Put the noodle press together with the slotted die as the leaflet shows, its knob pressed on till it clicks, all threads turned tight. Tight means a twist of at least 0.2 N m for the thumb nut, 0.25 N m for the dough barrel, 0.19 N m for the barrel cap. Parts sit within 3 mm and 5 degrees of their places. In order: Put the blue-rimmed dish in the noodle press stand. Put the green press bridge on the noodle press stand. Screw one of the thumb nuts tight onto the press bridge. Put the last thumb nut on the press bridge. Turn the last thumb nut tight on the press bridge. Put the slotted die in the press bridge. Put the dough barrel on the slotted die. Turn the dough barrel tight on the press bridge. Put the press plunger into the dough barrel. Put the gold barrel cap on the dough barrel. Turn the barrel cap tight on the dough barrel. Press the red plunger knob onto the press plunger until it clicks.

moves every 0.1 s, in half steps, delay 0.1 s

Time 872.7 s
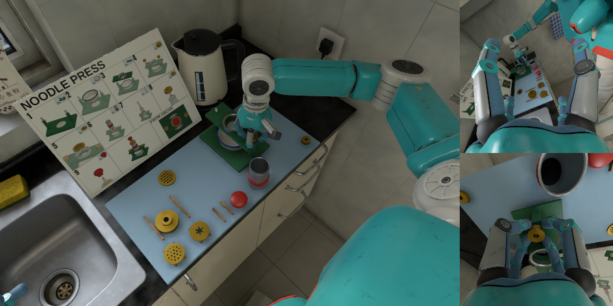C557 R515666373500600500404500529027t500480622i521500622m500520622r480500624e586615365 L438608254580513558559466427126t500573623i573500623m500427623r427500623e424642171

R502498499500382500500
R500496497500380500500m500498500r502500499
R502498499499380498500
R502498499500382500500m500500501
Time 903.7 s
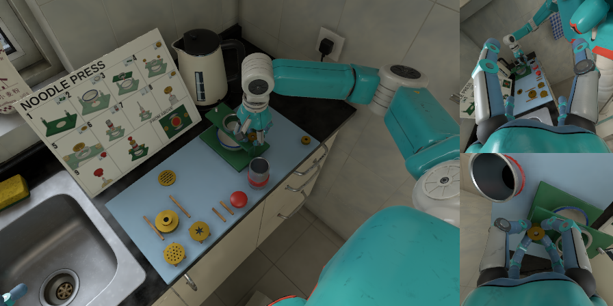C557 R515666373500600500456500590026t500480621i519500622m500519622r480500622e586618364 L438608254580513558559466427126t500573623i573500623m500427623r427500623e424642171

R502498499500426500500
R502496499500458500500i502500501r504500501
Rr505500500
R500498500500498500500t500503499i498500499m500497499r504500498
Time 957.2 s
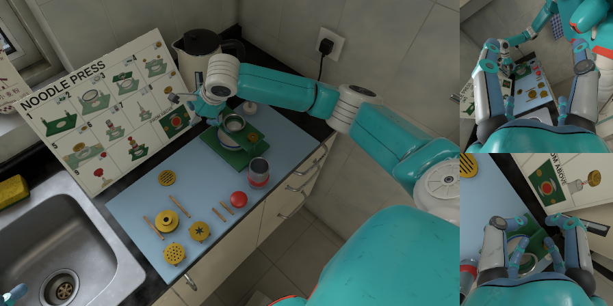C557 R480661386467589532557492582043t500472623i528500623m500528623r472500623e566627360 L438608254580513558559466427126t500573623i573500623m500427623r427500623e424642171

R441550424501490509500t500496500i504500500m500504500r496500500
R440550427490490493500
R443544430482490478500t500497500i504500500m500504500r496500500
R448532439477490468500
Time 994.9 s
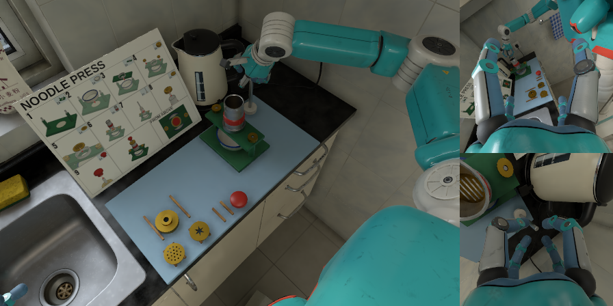C557 R513644410476586545548471582028t500478621i519500621m500519621r481500621e594603366 L438608254580513558559466427126t500573623i573500623m500427623r427500623e424642171

R515516534503492490500t500499503i505500504m500505504r495500504
R511514522504494495500t500503499i495500498m500495498r505500498
R505512511503498498500t500510495i484500493m500484492r516500493
R502508503t500501500i501500500m500501500r499500500
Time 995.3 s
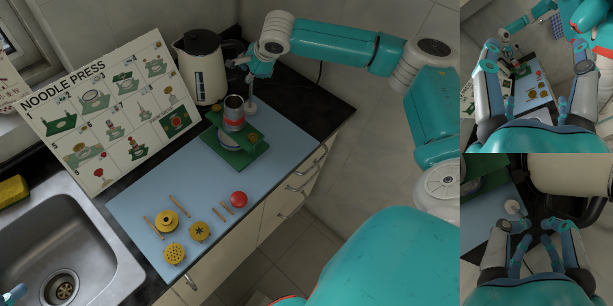C557 R516649418480587545542466584025t500480623i518500623m500519623r482500623e593604366 L438608254580513558559466427126t500573623i573500623m500427623r427500623e424642171

R502500499502500499500t500498502
hold
R502496499i505500502
R500498500r498500501
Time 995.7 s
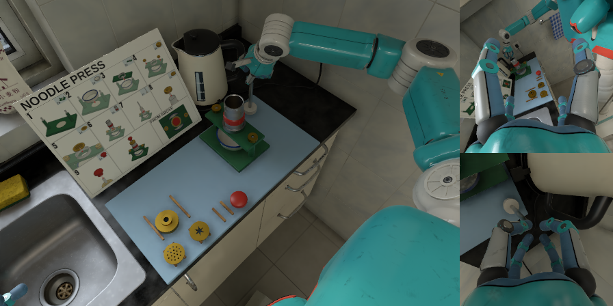C557 R517650418481587546541464584023t500482623i517500622m500518622r483500622e593605366 L438608254580513558559466427126t500573623i573500623m500427623r427500623e424642171

R500508500
R503522500
R503532500e503508498
R503538500
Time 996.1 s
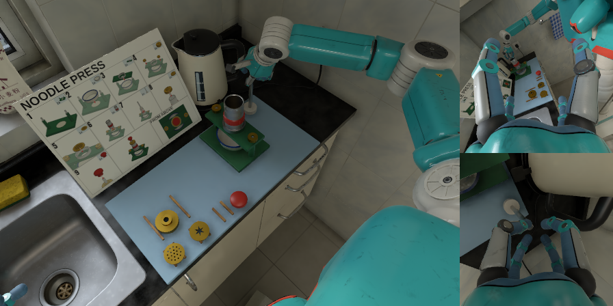C557 R517653418481587546541464584025t500481623i519500623m500519623r481500623e592606366 L438608254580513558559466427126t500573623i573500623m500427623r427500623e424642171

R502534499
R502530499t500505500i496500500m500497500r504500500
R500518497m500496500r505500500
R500510497t500505500i495500500r505500500
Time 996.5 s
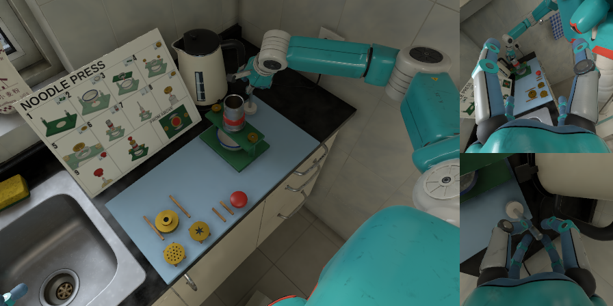C557 R517661419481587546541464584024t500482623i519500623m500519623r481500623e592609365 L438608254580513558559466427126t500573623i573500623m500427623r427500623e424642171

Rt500506500i495500500m500496500r505500500
Rt500505500i495500500m500496500r505500500
Rt500506500i495500500m500496500r505500500
Rt500501499i495500500m500495500r506500499
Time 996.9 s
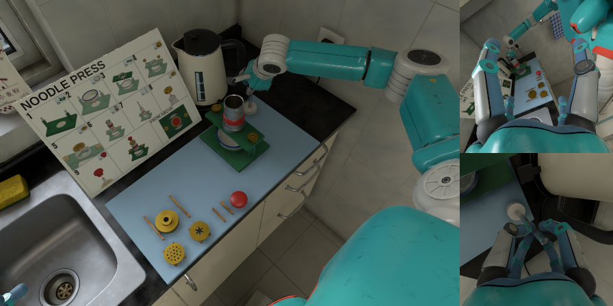C557 R517662418481587546541464584013t500489624i513500623m500515623r486500624e592609365 L438608254580513558559466427126t500573623i573500623m500427623r427500623e424642171

R502494499t500502499i498500500m500499500r502500499
R502482499498498501500t500507496i492500495m500491495r509500495
R502464499t500512494i484500490m500485491r516500491
R498430494500498500500t500514491i480500486m500480487r520500487
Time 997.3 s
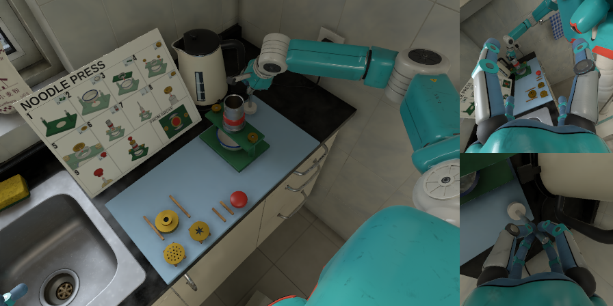C557 R517661418480587546541465584010t500490623i511500624m500514624r488500624e592609365 L438608254580513558559466427126t500573623i573500623m500427623r427500623e424642171

R495402486500496500500t500513492i482500488r519500488
R494382482500496500500m500481489
R492376476499496498500
R491374470499494498500t500512493r518500489e494446505
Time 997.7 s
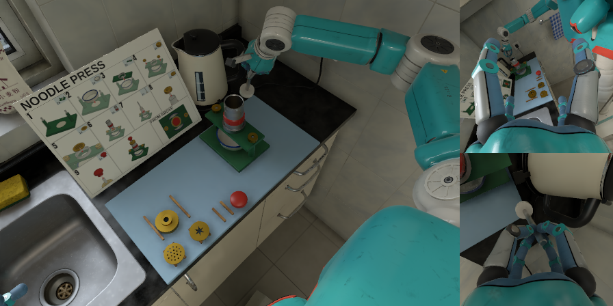C557 R516642416479587545539465585007t500492622i510500622m500512622r490500623e593601366 L438608254580513558559466427126t500573623i573500623m500427623r427500623e424642171

R486380461499492498500
R477400438499490498500
R469426416499488498500
R464454405499484498500
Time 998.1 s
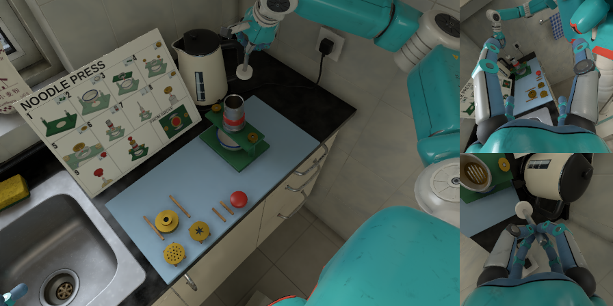C557 R513620409478587543534466587007t500492622i510500622m500512622r490500623e590591367 L438608254580513558559466427126t500573623i573500623m500427623r427500623e424642171

R465478407497484500500
R476500433497488500500
R488510462497492500500
R496508484
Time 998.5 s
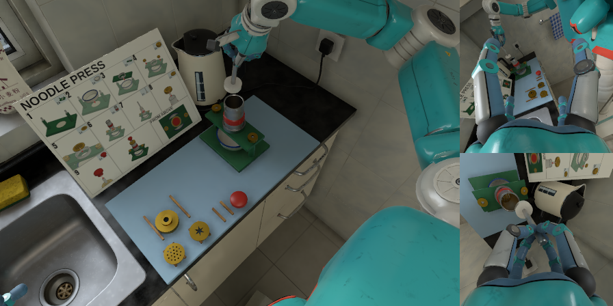C557 R504613388474588539523467591007t500492622i510500622m500512623r490500623e585590368 L438608254580513558559466427126t500573623i573500623m500427623r427500623e424642171

hold
hold
hold
R502498499498500497500
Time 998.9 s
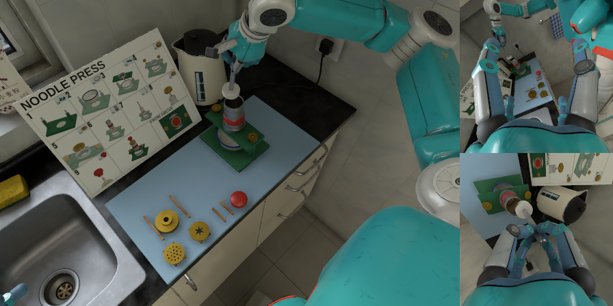C557 R504614386473589537522468592007t500492622i510500622m500512623r490500623e585591368 L438608254580513558559466427126t500573623i573500623m500427623r427500623e424642171

R500498497494500495500
R498498497491500491500
R499500496487500489500
R500500497489500491500
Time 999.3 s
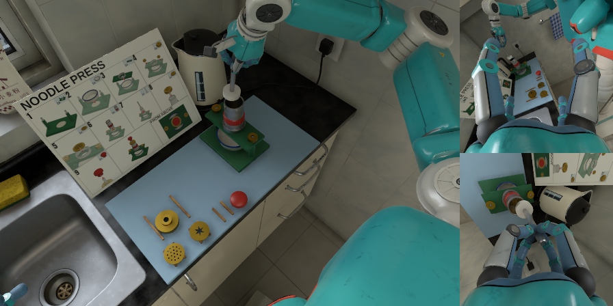C557 R503615386477591534521471593007t500492622i510500622m500512623r490500623e582591368 L438608254580513558559466427126t500573623i573500623m500427623r427500623e424642171

R500498497493500493500
hold
hold
hold
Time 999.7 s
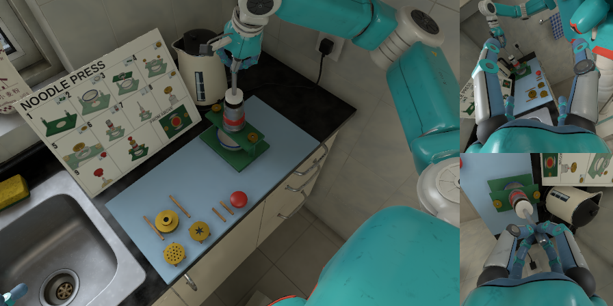C557 R503615385482594528519476595007t500492622i510500622m500512623r490500623e579591368 L438608254580513558559466427126t500573623i573500623m500427623r427500623e424642171

R502498499i483501489m500481488r518501489
R500502500
R499504498
R499508498500500497500
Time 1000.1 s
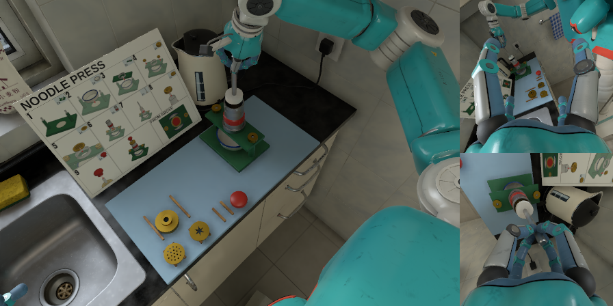C557 R503616386482594528519476595007t500492622i510500622m500512622r490500623e579591368 L438608254580513558559466427126t500573623i573500623m500427623r427500623e424642171

R500510497
R500514497
R500518497
R502522499
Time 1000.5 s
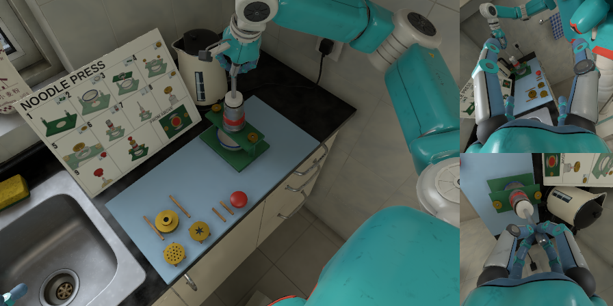C557 R503619385483594528519475595007t500492622i510500622m500512622r490500623e579592368 L438608254580513558559466427126t500573623i573500623m500427623r427500623e424642171

R502530499
R502540499
R500546497e509516499
R500550497500498503500e513516498
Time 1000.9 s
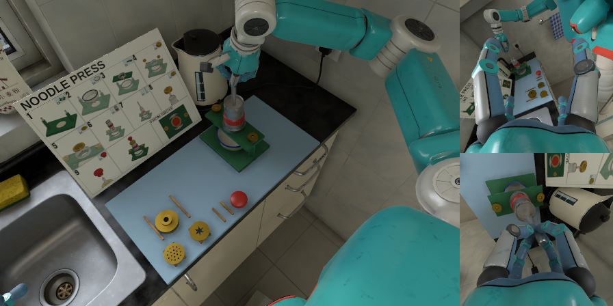C557 R503626385483595528519475595007t500492622i510500622m500512622r490500623e580596368 L438608254580513558559466427126t500573623i573500623m500427623r427500623e424642171

R502546499
R502540499500500500500i482501489r518501489
R500528500i482501489r518501489
R502520499i482501489r518501489
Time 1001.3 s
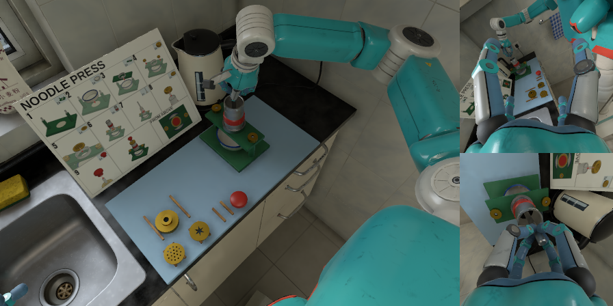C557 R503637385482594528519476595007t500492622i510500622m500512622r490500623e582599368 L438608254580513558559466427126t500573623i573500623m500427623r427500623e424642171

R502510499i482501489r518501489
R502504499i482501489r518501489
Ri482501489m500480487r518501489
Ri482501489r518501489
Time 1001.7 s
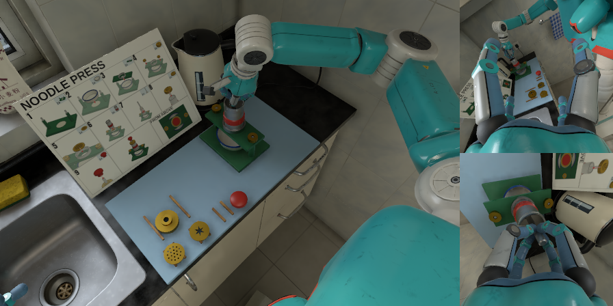C557 R503640385482594528519475595007t500492622i510500622m500512622r490500623e582601368 L438608254580513558559466427126t500573623i573500623m500427623r427500623e424642171

Rt500511494i482501489m500480488r518501489
Ri482501489r518501489
R502500499t500509495i486501492m500485491r514501492
Rt500503499i495500498m500495498r505500498
R502498499t500499500i501500500m500501500r499500500
Rt500498500i502500500m500502500r498500500
Rt500497500i503500500m500503500r497500500
Rt500496500i504500500m500503500r496500500
Rt500491500i508500500m500508500r492500500
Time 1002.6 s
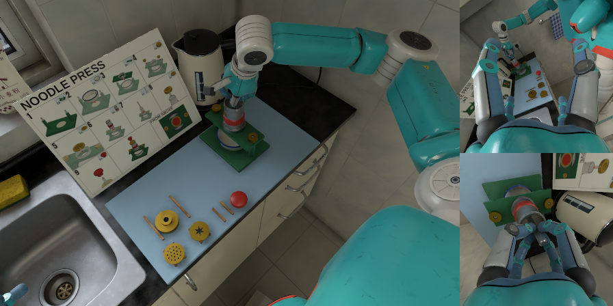C557 R503641385483594528519475595013t500489623i513500623m500516623r487500623e583601368 L438608254580513558559466427126t500573623i573500623m500427623r427500623e424642171

Ri506500500m500506500r494500500
Rt500494500i505500500m500503500
Rm500499500
Rm500499500r499500500
hold
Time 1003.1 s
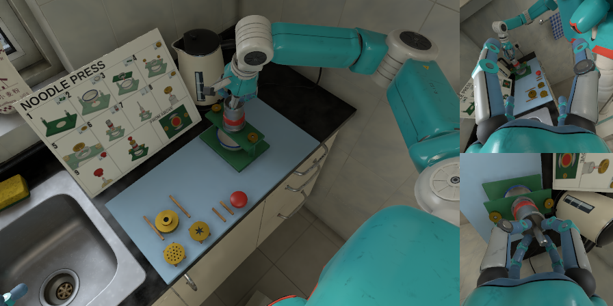C557 R503641385482594528519475595026t500480623i520500623m500520623r481500623e583601368 L438608254580513558559466427126t500573623i573500623m500427623r427500623e424642171

R500496500
R500494500
R500492497t500499500r499500500
R500480497500496500500
R498466494502490499500t500498500i502500500m500502500r498500500
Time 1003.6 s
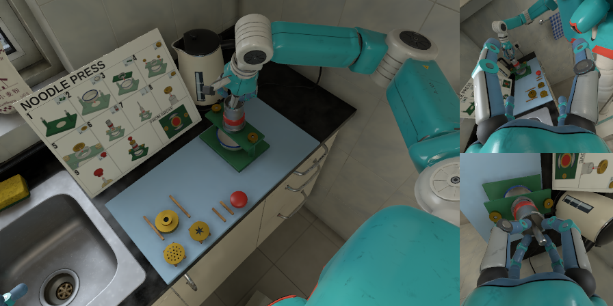C557 R503640385482594528518476595027t500480623i520500623m500520623r480500623e582601368 L438608254580513558559466427126t500573623i573500623m500427623r427500623e424642171

R490448480506478498500t500498500r498500500
R479440464510464500500t500496500i505500500m500504500r496500500
R466456446517454503500
R458482432520448503500t500496500i505500500m500504500r496500500
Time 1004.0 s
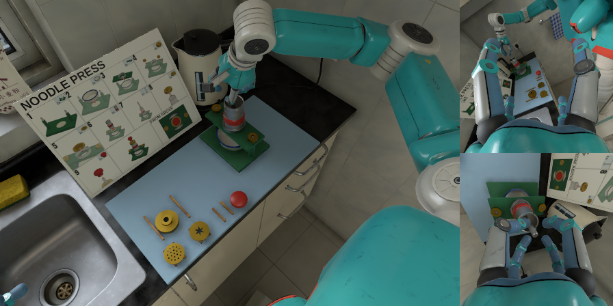C557 R500630381478593528503472596031t500478623i522500623m500522623r478500623e581597368 L438608254580513558559466427126t500573623i573500623m500427623r427500623e424642171

R453512428518448502500t500497500m500504500r496500500
R452536426517450503500t500496500i504500500m500505500r495500500
R452554426516452501500
R453566428513454498500t500496500i504500500m500504500r496500500
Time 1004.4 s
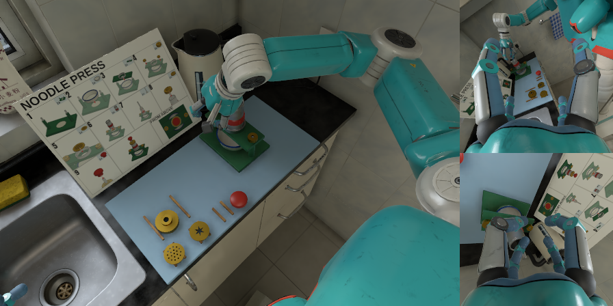C557 R488634364464588530464457583041t500473623i527500623m500527623r473500623e575600368 L438608254580513558559466427126t500573623i573500623m500427623r427500623e424642171

R454572430511456495500t500497500i504500500m500503500r497500500
R454572432511456492500t500496500i505500500m500504500r496500500
R455572434511456487500t500497500e442530485
R454570432508456484500t500496500i504500500m500504500r496500500
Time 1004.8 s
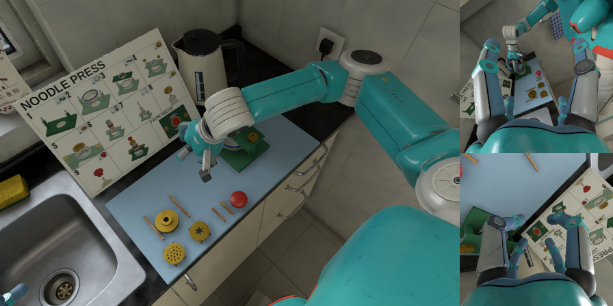C557 R478648351459588525440453565048t500469623i531500623m500531623r469500623e565610366 L438608254580513558559466427126t500573623i573500623m500427623r427500623e424642171

R454564432505454476500t500497500i503500500m500504500r496500500
R454560432502452469500t500496500i504500500m500504500r496500500
R453550435498454462500t500497500m500504500r496500500
R456544438494454457500t500496500i504500500m500504500r496500500
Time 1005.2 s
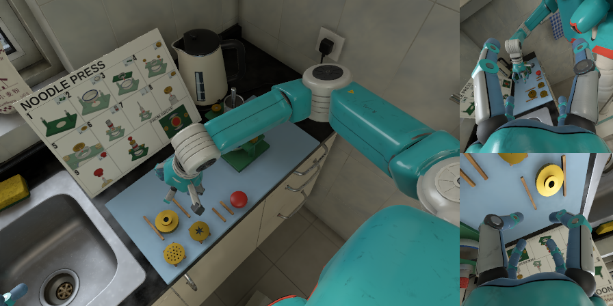C557 R467665335471595514412468534058t500464623i536500623m500535623r465500623e548614361 L438608254580513558559466427126t500573623i573500623m500427623r427500623e424642171

R461542446492456459500
R468542456490462463500t500497500i503500500m500503500r497500500
R480536472492474476500
R492528486496484488500t500499500
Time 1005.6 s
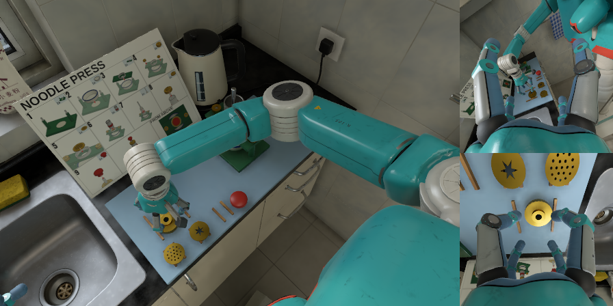C557 R459675324497600502400497506065t500461623i539500623m500539623r461500623e528615349 L438608254580513558559466427126t500573623i573500623m500427623r427500623e424642171

R499514496498492497500
hold
hold
hold
R501504502
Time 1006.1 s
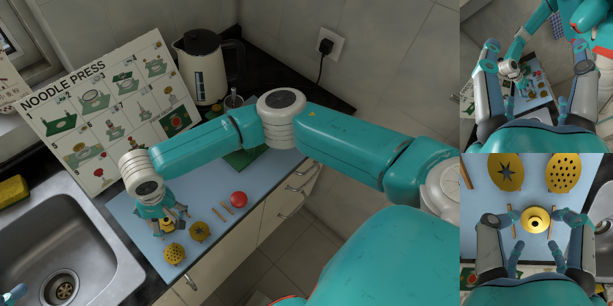C557 R458678323500600500400500501066t500460623i539500623m500540623r460500623e525617346 L438608254580513558559466427126t500573623i573500623m500427623r427500623e424642171

R502514503
R502522503
R501524502
R502522499
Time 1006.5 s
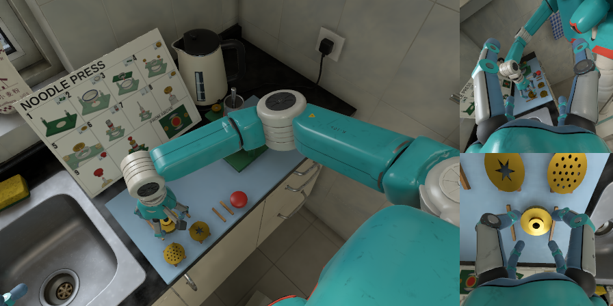C557 R459682324500600500400500501066t500460623i539500623m500540623r460500623e526618345 L438608254580513558559466427126t500573623i573500623m500427623r427500623e424642171

R502516499r501500500
R502510499t500505499i493500499m500493499r507500499
R500506500t500502500i498500500m500498500r502500500
R501504502t500507499i490500499m500490499r509500499
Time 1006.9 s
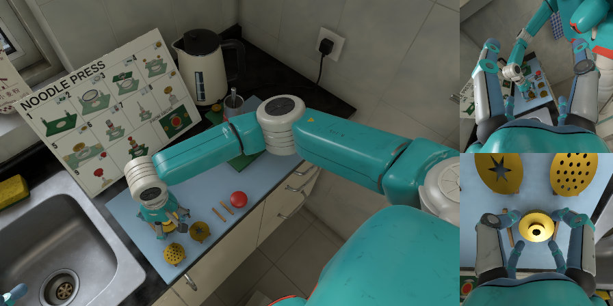C557 R459686324500600500400500501064t500461623i539500623m500539623r462500623e526620344 L438608254580513558559466427126t500573623i573500623m500427623r427500623e424642171

R505504504t500500501i501500501m500501501r499500501
R506504505i502500501
R507506507t500498501r496500501
R506504505t500499500m500502500r498500500
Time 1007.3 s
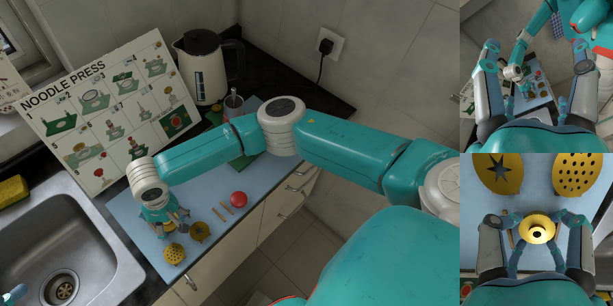C557 R459687324499600500400499501058t500464623i537500623m500535623r465500623e526621345 L438608254580513558559466427126t500573623i573500623m500427623r427500623e424642171

R505500504
hold
R501496502m500499500
Rt500505500m500495500r504500500
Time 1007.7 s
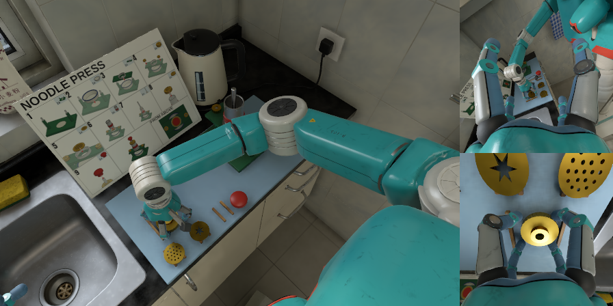C557 R460688325499600500400499501062t500463623i539500624m500538623r463500623e527621345 L438608254580513558559466427126t500573623i573500623m500427623r427500623e424642171

Rr505500500
Rt500505500m500499500r505500500
Rt500505500r505500500
Rt500501500r505500500
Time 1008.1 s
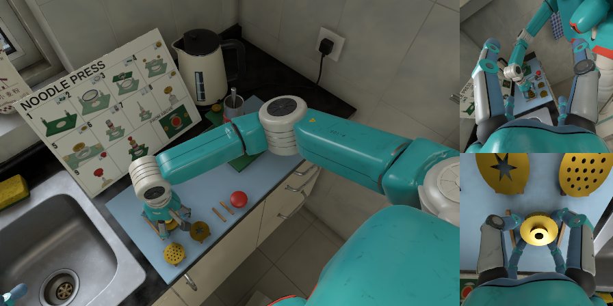C557 R460688326500600500400500501056t500467623i539500624m500536624r467500623e527621345 L438608254580513558559466427126t500573623i573500623m500427623r427500623e424642171

Rr505500500
Rt500502499i498500499m500498499r501500499
Rt500509497i488500497m500488497r510500496
Rt500516495i478500494m500479494r519500493
Rt500519493i473500491m500473491r525500490
Ri473500491
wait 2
R504486502499492498500
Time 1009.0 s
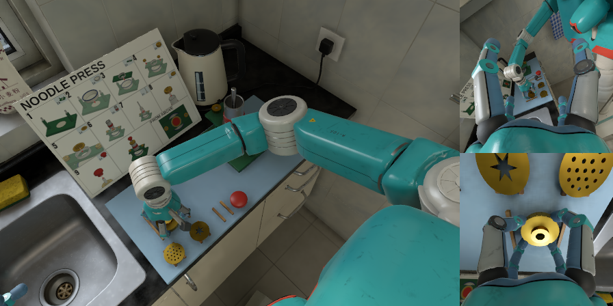C557 R460688326500600500400500501052t500471623i538500623m500536623r472500622e527621345 L438608254580513558559466427126t500573623i573500623m500427623r427500623e424642171

R507472507499480498500
R518458524500458500500
R529448541500436500500
R540444555502424499500
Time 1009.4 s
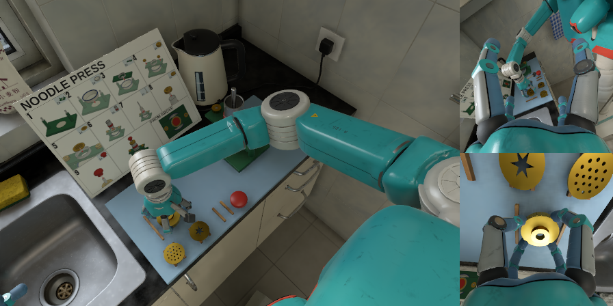C557 R462683328500600500401500484052t500471623i538500623m500536623r472500622e529618348 L438608254580513558559466427126t500573623i573500623m500427623r427500623e424642171

R546440563500420497500
R547434562499424498500e553446546
R544426562499428498500m501473490
R543420560500432497500
